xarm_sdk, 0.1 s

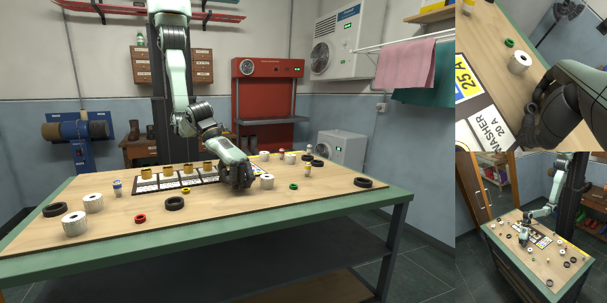R 664 95 9, 5 2 -100, 89 45 5, 19, tips 22 30 129, 23 83 130, 8 52 89, -13 48 80. Base. Camera 1236 -121 300, -91 31 -27, 32 95 -2
arm.set_servo_cartesian([664.1, 95.1, 9.5, 177.0, 0.1, 116.6])
arm.set_gripper_position(138)
arm.move_thumb(22.3, 29.7, 128.6)
arm.move_index(22.8, 82.6, 130.1)
arm.move_middle(7.9, 52.5, 89.2)
arm.move_ring(-13.5, 48.5, 79.6)
base.move(0.0, 0.0, 0.0)

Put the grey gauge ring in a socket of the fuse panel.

arm.set_servo_cartesian([663.9, 95.2, 9.4, 176.9, 0.1, 116.5])
arm.set_gripper_position(108)
arm.move_thumb(22.3, 33.7, 128.6)
arm.move_index(23.8, 78.6, 130.1)
arm.move_middle(7.9, 52.6, 88.9)
arm.move_ring(-13.5, 48.6, 79.2)
base.move(-0.1, 0.0, 0.0)
